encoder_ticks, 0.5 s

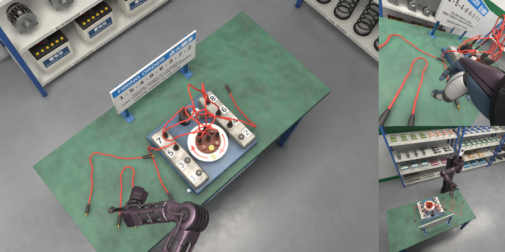R joints 32 113 -66 126 45 -63 129, 282 -513 127, 14 1 -99, 10 -100 0, 15, tips 13 20 104, 13 59 105, 6 36 63, -8 34 55, -18 33 50. Torso joints 659. Base. Camera -21 -253 1744, 11 -36 -93, -95 -32 1
2415,3333,1297,3481,2559,1327,3517,15,13,20,104,13,59,105,6,36,63,-8,34,55,-18,33,50,659,0,0,2048

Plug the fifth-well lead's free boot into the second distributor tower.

2198,3279,1437,3238,2848,1192,3480,15,13,19,104,13,59,105,6,36,63,-9,34,55,-18,33,51,659,0,0,2048
